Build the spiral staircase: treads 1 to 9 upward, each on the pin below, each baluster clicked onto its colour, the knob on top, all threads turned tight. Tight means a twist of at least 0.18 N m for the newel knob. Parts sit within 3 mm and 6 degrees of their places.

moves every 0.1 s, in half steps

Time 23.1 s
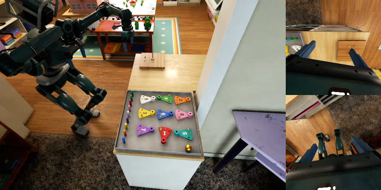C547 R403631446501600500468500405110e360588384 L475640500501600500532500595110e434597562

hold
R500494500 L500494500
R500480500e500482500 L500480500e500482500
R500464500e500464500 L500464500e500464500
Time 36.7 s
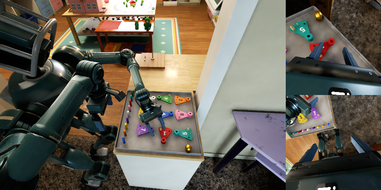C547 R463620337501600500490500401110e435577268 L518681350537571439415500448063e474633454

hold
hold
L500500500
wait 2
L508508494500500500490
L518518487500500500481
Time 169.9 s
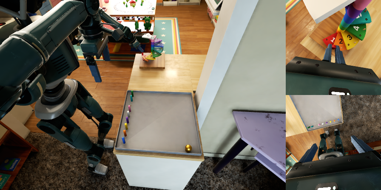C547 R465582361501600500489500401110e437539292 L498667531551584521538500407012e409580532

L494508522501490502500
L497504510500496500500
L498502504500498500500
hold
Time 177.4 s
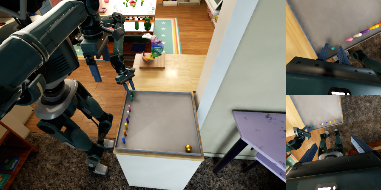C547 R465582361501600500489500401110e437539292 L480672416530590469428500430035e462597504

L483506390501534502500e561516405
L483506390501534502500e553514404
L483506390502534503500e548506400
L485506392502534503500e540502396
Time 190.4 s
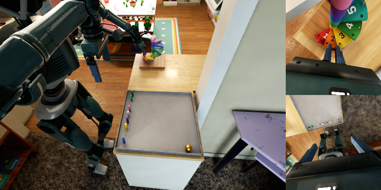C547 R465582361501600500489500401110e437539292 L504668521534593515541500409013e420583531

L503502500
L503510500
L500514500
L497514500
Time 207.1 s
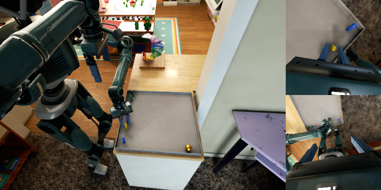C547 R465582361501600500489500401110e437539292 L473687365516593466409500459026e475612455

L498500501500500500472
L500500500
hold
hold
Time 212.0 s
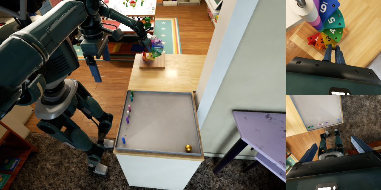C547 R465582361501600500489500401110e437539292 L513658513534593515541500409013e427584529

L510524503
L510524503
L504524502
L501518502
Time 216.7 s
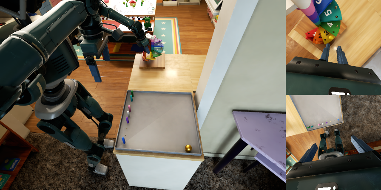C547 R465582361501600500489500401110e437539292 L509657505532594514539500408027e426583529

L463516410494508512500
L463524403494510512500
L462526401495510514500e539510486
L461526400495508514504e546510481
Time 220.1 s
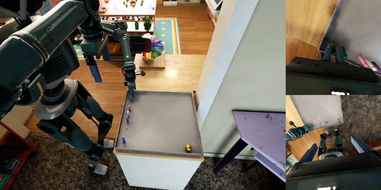C547 R465582361501600500489500401110e437539292 L480688430500600500516500401013e464605498

hold
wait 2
L500484500
L500464500e505478506
L500440500e506466511
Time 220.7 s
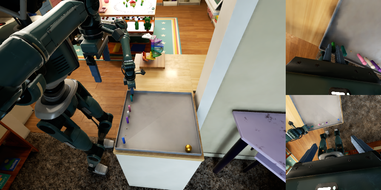C547 R465582361501600500489500401110e437539292 L480684430500600500516500401012e464603499

L501426502
L506422508500498500500
L510428517500494500500
L521446539501486502500
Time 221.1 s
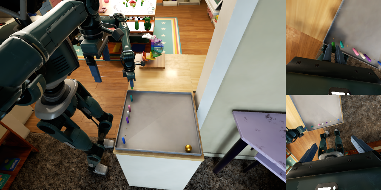C547 R465582361501600500489500401110e436539292 L481668431501600500518500402012e463595503

L535464561501478502500
L546478578500472500500
L551486589500468500500
L553488592500468500500
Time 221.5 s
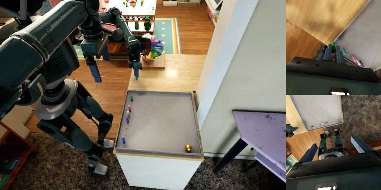C547 R465582361501600500489500401110e436539292 L490662447500600500537500407012e456591512

L552488591500468500500e467480529
L552488591500468500500
L553488592502468499500
L553488592502468499500
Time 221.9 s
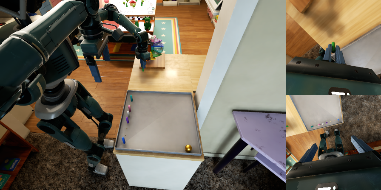C547 R465582361501600500489500401110e437539292 L501660467500600500558500418012e449587518

L553488592502466499500
L552488591500466500500
L552488591500468500500
L552488591502468499500
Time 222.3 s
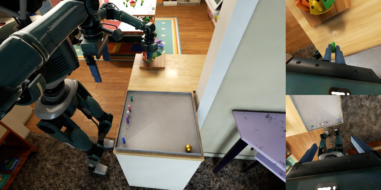C547 R465582361501600500489500401110e437539292 L512657487500600499576500435012e446586520

L552488591502468499500
L550488585501470502500
L548490581503472500500
L540490567502476499500e521494485
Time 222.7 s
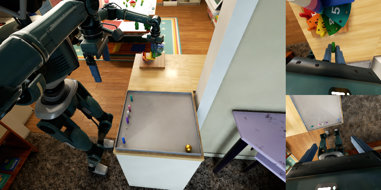C547 R465582361501600500489500401110e437539292 L523654505499600500589501454012e450587517

L530492555502480499500
L522494536502486499500
L514498522500492500500
L506500511500496500500
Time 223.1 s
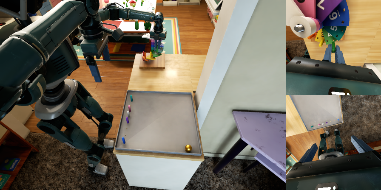C547 R465582361501600500489500401110e436539292 L528653514500600500593500464012e454586514

hold
hold
hold
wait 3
L500508500
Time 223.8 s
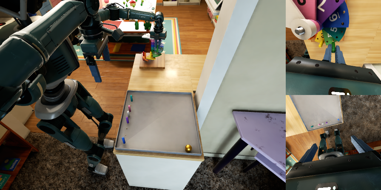C547 R465582361501600500489500401110e436539292 L528653515500600500593500464012e454586514

L500518500
L500526500
L500526500
L499522498
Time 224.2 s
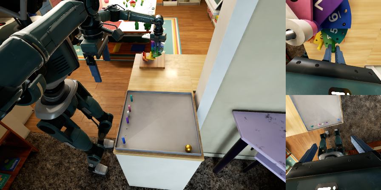C547 R465582361501600500489500401110e436539292 L528659515500600500593500464012e454588514

L499516498
L500512500
L500510500
hold
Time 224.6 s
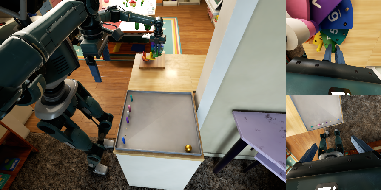C547 R465582361501600500489500401110e436539292 L528661515500600500593500464012e455589513

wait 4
L500506500
L500512500
L500516500
L500522500
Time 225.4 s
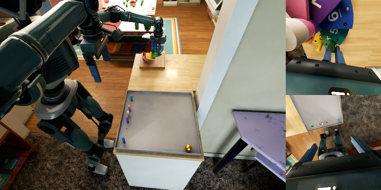C547 R465582361501600500489500401110e436539292 L528661515500600500594500465012e455589513

L500524500
L500526500
hold
hold
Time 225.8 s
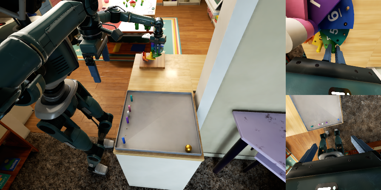C547 R465582360501600500489500401110e436539292 L528662515500600500594500465013e455590512

hold
L500510500
L498502501
L500496500
L500490500
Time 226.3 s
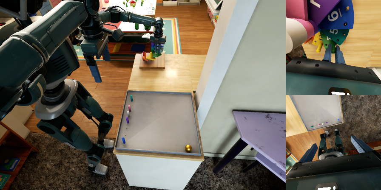C547 R465582361501600500489500401110e436539292 L528662515500600500593500464012e455590513

L500490500
L500492500
hold
hold
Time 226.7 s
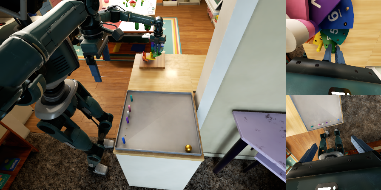C547 R465582361501600500489500401110e436539292 L528661515500600500593500464012e455589513

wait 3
L499500498
L498504497
L498506497
L499506498
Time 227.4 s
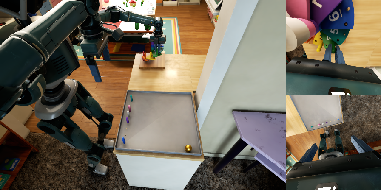C547 R465582361501600500489500401110e436539292 L528661514500600500593500464012e454589513

hold
L500502500500500500510
L500500500500500500509
hold
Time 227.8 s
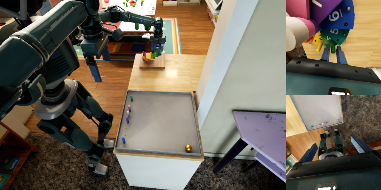C547 R465582361501600500489500401110e436539292 L528662514500600500593500464022e455589513

L500500500
hold
hold
L500484500
L499468498500500500503
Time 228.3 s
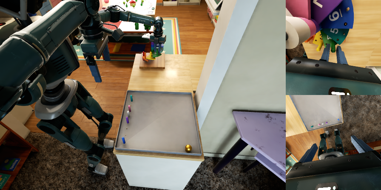C547 R465582361501600500489500401110e436539292 L528659514500600500593500464021e454589514

L496452495500502500500
L492448486502504499504
L480466463503508498500
L465494436506514498500
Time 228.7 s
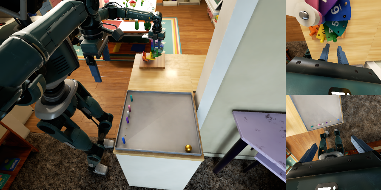C547 R465582361501600500489500401110e436539292 L525651509501600502592500460026e451585517

L455514419508520497500
L451524410509522496500
L448526406509522496500
L448526406509522496504e498498501
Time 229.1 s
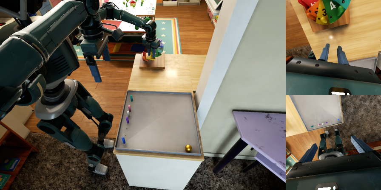C547 R465582361501600500489500401110e436539292 L514656489505599509584500446026e446586520

L448526406508522494500
L451526407508522494503
L448526406506522495500
L448526406506522495500
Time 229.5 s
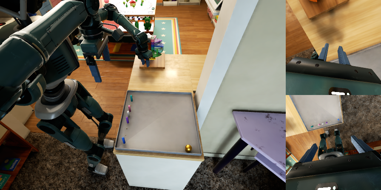C547 R465582361501600500489500401110e437539292 L503661469512598513574500433031e449587518

L449526408507522492500
L451526407507522492503
L450526405507522492500e547522455
L450526405507522492500
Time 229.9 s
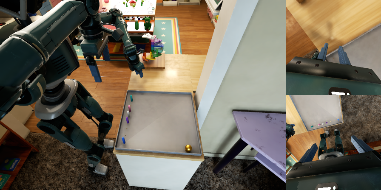C547 R465582361501600500489500401110e437539292 L492667449520597516562500422034e457592510

L449524408506522491500
L449524408504522492500
L451524410504520492500
L454524415504520492503e540536416
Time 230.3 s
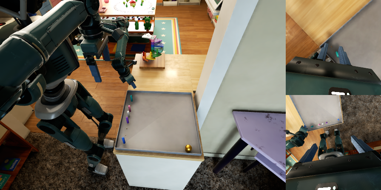C547 R465582361501600500489500401110e436539292 L482672429529594516550500413034e467601495

L461520427504518492500
L470516443504514495500
L479512461502508496500
L486506478500506497500
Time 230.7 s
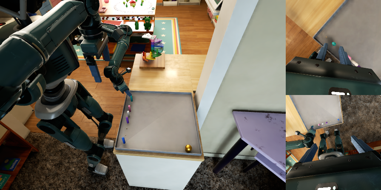C547 R465582361501600500489500401110e437539292 L476676418534593516542500409037e472606482

L494502489
hold
hold
hold
hold
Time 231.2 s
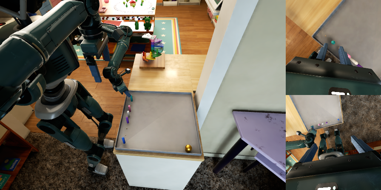C547 R465582361501600500489500401110e437539292 L475676417534593515541500409037e472607480

L504516502500500500496
L509530506500500500491
L510542507
L512544506500500500490
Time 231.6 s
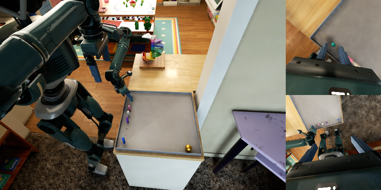C547 R465582361501600500489500401110e437539292 L477682419534593515541500409037e471609481

L511536504
L508522504
L504510502
hold
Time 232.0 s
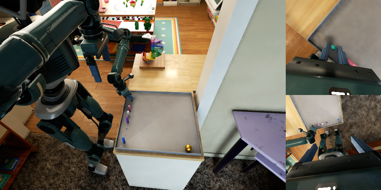C547 R465582361501600500489500401110e437539292 L479687419534593515541500409027e470611481

hold
L500500500500500500473
hold
hold
hold
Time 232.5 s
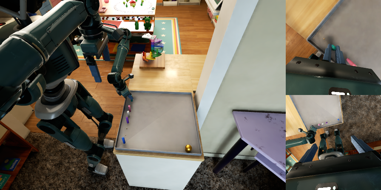C547 R465582361501600500489500401110e437539292 L479687419534593515541500409013e470611481

hold
hold
L500480500e507484500
L500458500
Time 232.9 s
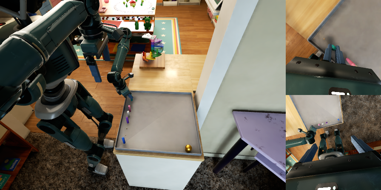C547 R465582361501600500489500401110e437539292 L479684419535593515541500409013e471610481

L500434500
L501418502
L507414512500498500500
L516424528500496500500
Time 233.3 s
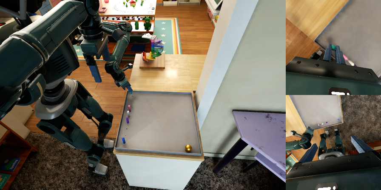C547 R465582361501600500489500401110e437539292 L479667421534593515541500409013e472602484

L530440555501492502500e487450557
L543454578501488502500e473450575
L548464591500488500500e458456584
L550466595500488500500e450460580
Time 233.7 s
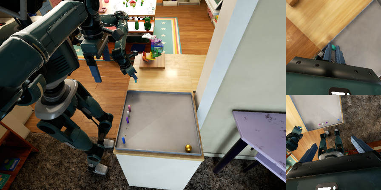C547 R465582361501600500489500401110e436539292 L488657438532593518548500413013e467592499

L551466596500486500500
L554466597502486499500
L554468597502486499500
L551468596500486500500
